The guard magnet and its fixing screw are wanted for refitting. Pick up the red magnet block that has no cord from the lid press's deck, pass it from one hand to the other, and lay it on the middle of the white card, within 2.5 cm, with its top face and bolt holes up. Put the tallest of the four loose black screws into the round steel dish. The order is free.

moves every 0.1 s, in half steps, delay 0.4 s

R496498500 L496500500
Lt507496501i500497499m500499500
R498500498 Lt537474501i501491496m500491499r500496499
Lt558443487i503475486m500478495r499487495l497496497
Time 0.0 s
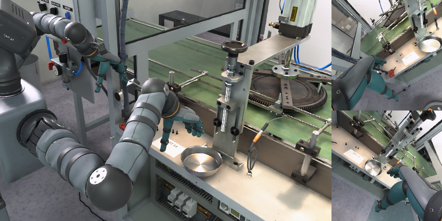C531 R513636437500600500569500572096t515488623i521606624m504606625r487607622l472604602e478606357 L459624498500600500430500428096t515512623i521394624m504394625r487393622l472396602e392583526

Lt552417467i505469479m500461482r497472485l494491493
Lt513410453i505469475m500464479r495469480l490484486
Lt487436463m500480487l491484485
Lt479467481i501497496m501493493r498491492l494492492
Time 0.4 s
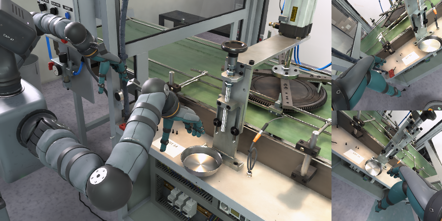C531 R513636437500600500569500572096t515488623i521606624m504606625r487607622l472604602e478606357 L459624498500600500430500428096t537500625i522390622m504389625r487391621l472396602e392583526

Lt487490496i500501501m501501501l497497497
Lt494502506i501510510m500524515r501513510l499501500
Lt491510513i502518514m500581514r503556520l502525513
Lt483517516i503524516m501606474r506596494l511567505
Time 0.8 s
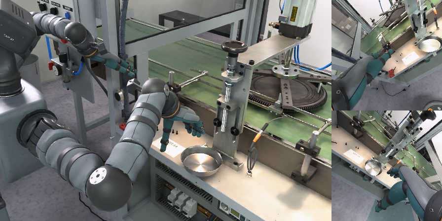C531 R513636437500600500569500572096t515488623i521606624m504606625r487607622l472604602e478606357 L459624498500600500430500428035t567404578i527357598m504351606r483359602l463382591e392583526

Lt478518512i502518510m501581446r507589454l516578472
Lt481513506i501508504r503549439l513554453
Lt489507501i500502500m500504477r501511459l507517459
Lt497503500i500499499m500500493l503500484
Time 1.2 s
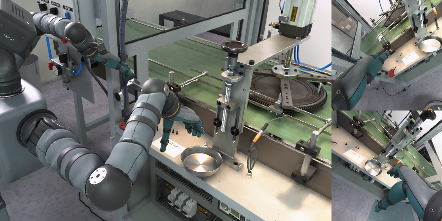C531 R513636437500600500569500572096t515488623i521606624m504606625r487607622l472604602e478606357 L459624498500600500430500428002t554405586i528374613m504403626r485392619l463395601e392583526

Lt500502500i500500499m500499494r500499496l501500494
R496502500 L498502500i501497498l500500498
R496512500e504516502 L498512498i501497498e502514500
R498524500e504530502 L496526498l500499499e502528500
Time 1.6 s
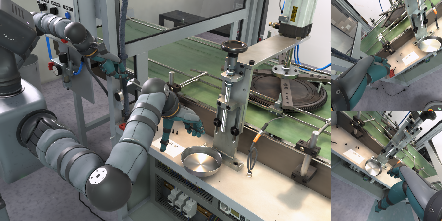C531 R513636437500600500570500572096t515488623i521606624m504606625r487607622l472604602e478606357 L459624498500600500430500428000t533421594i528391623m505460569r490463561l478464559e392583526

R498536498e502538502 L496536500t499500500l501499499e502538500
R496544498e498538498 L498544500i500496498e502542502
R496548500e498538498 L498548500l500500499e502544502
R498542500e500540500 L496542500l500500499e502542500
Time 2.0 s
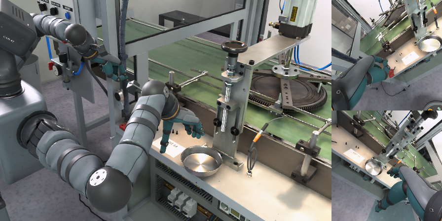C531 R513639437500600500569500572096t515488623i521606624m504606625r487607622l472604602e478607357 L459627498500600500430500428000t533422594i529394624m505459564r490462559l478464556e392584526

R498542498e502542502 L496542500e502542500
R496538498e502544502 L496538500e502540500
R496536500e502542502 L498538500e502540500
R498538500e502542502 L498538500e502542500
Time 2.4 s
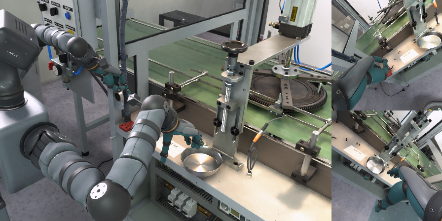C531 R513649437500600500569500572096t515488623i521606624m504606625r487607622l472604602e478615357 L459636498500600500430500428000t532422595i528394624m505459564r490462559l478463555e392593526

R498540498e502544502 L496540498e502542500
R498538498e502544502 L496540498e502542500
R496540500e502542502 L498540500e502542500
R496542500e502544502 L498540500e502542500
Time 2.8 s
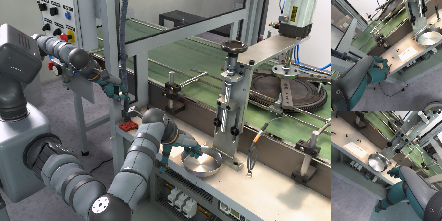C531 R513658437500600500569500572096t515488623i521606624m504606625r487607622l472604602e478624357 L459645498500600500430500428000t532422595i528394624m505459564r490462559l478463555e392602526

R498540500e502544502 L498540500e502542500
R498540500e502544502 L496540500e502542500
R498536498e504544502 L496536500e500540500
R496526498e507546505 L498528500e500536498
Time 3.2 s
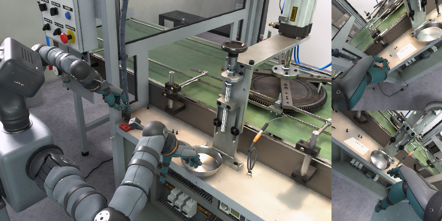C531 R513667437500600500569500572096t515488623i521606624m504606625r487607622l472604602e478633357 L459655498500600500430500428000t532422595i528394624m505459564r490462559l478463555e392611526

R496512500e507532505 L498514500e500522498
R498502500e504510504
Re502502500
hold
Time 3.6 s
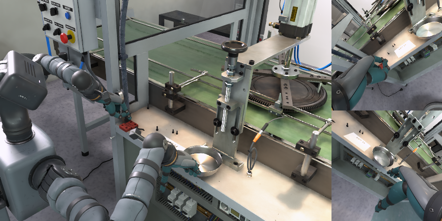C531 R513675437500600500569500572096t515488623i521606624m504606625r487607622l472604602e478642357 L459663498500600500430500428000t532422595i528394624m505459564r490462559l478463555e392621526

hold
hold
Lt500502502i500496498
Lt499515515i496497498m500500502
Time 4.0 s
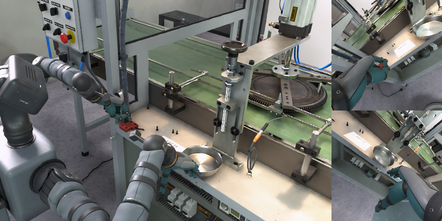C531 R513676437500600500570500572096t515488623i521606624m504606625r487607622l472604602e478646357 L459664498500600500430500428000t532422595i528394624m505459564r490462559l478463555e392623526

Lt494547531i492499499m501499505r500500502l500499501
Lt489574529i492500500m501499508r500499505l500499503
Lt487568516i493500500l501499503
Lt487549500i494499499m500498506l501499504
Lt492525495r500500502
Lr500500502
